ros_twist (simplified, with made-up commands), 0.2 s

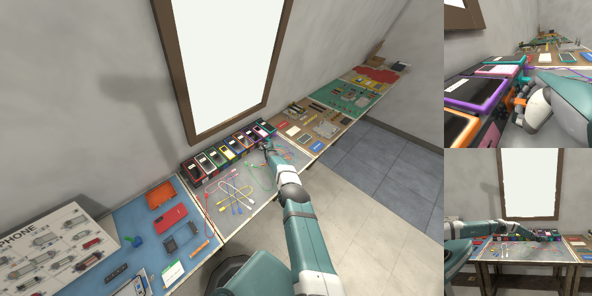R 640 615 16, 1 75 -66, 100 -1 0, 1, tips 13 36 104, 18 59 109, 7 45 64. Base. Head 52 50. Camera -11 232 825, 39 51 -77, 79 -62 0

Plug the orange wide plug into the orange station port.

twist: {linear: {x: -0.003, y: 0.014, z: 0.007}, angular: {x: 0.00, y: -0.01, z: 0.05}}
gripper: {position: 0.000}
thumb: {thumb_x: 0.000, thumb_y: 0.000, thumb_z: 0.000}
index: {index_x: 0.000, index_y: 0.000, index_z: 0.000}
middle: {middle_x: 0.000, middle_y: 0.002, middle_z: -0.006}
cmd_vel: {linear: {x: 0.000, y: 0.000}, angular: {z: 0.00}}
head: {pan: 0.00, tilt: 0.00}
